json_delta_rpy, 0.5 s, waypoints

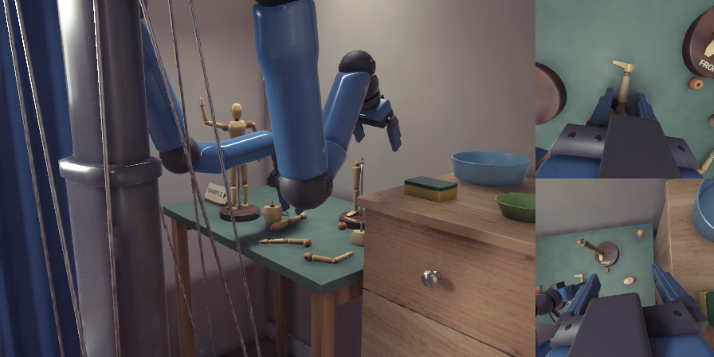R 531 -168 284, 60 5 -80, -8 -99 -12, 94. L 563 118 51, 25 0 -97, -1 -100 0, 42. Base. Camera -583 -714 474, 76 61 -23, 63 -78 -2

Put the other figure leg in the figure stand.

{"right": {"position": {"x": -0.1, "y": 0.1, "z": 0.1}}, "left": {"position": {"x": 7.1, "y": 1.3, "z": -23.4}, "rotation": {"roll": 0.0, "pitch": -0.1, "yaw": 0.0}}, "base": {"forward": 0.0, "left": -0.1, "turn_left": 0.0}}
